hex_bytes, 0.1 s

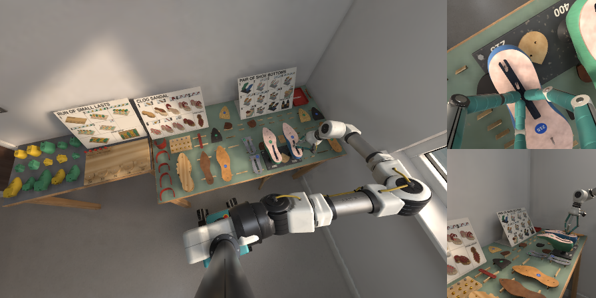R 463 966 450, -14 98 16, -69 -22 69, 5, tips 0 -8 198, 10 6 199, -6 2 199. Base. Camera 1879, -1 91 41, 100 1 0

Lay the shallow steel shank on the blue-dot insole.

800800800800800800E9080080080080C80D804800800800800800800
